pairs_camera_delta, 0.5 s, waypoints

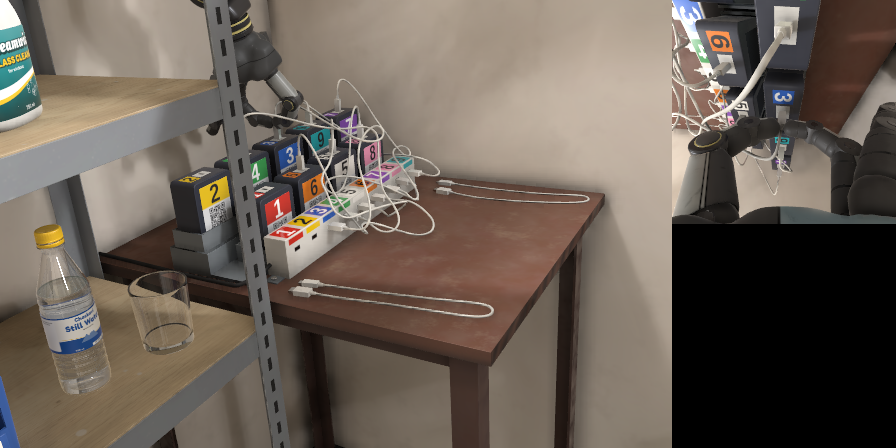R -113 -180 1288, 29 78 56, -83 -8 55, 4, tips 0 -17 159, 30 121 160, 0 10 160, -30 126 156. Base. Camera 484, -9 -92 -37

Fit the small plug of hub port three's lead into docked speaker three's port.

position x=+1 y=-2 z=-1 rotation rx=-0.1 ry=+0.0 rz=+0.0 grip=-4 thumb thumb_x=+0 thumb_y=+12 thumb_z=-7 index index_x=+0 index_y=+5 index_z=-4 middle middle_x=+0 middle_y=-23 middle_z=-15 ring ring_x=+0 ring_y=+0 ring_z=+0 | base forward=+0 left=+0 turn_left=+0.0
